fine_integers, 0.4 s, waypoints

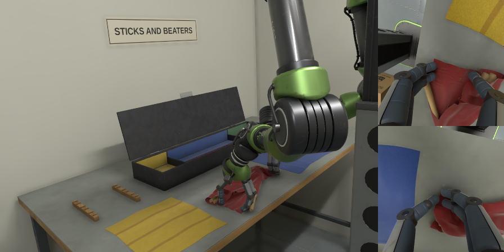R 314 -170 817, 0 0 -100, -27 96 1, 3, tips 0 -12 145, 12 9 147, -12 9 146. L 258 139 818, -4 0 -100, 97 23 -4, 62, tips 0 63 144, 12 -17 147, -12 -16 147. Base. Camera -289 822 1295, 72 -65 -24, -68 -73 -8
31422,-16953,81661,4338,-31094,-78,322,0,-1160,14499,1152,891,14652,-1151,853,14603,25790,13934,81757,-19303,-24396,454,6249,0,6302,14448,1152,-1680,14656,-1152,-1634,14671,0,0,0

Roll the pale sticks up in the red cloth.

31436,-16945,81616,4341,-31094,-83,417,0,-1156,14483,1151,885,14639,-1152,900,14623,25721,13901,82224,-19243,-24435,464,5887,0,5928,14552,1151,-1668,14661,-1152,-1662,14682,-8,3,-1
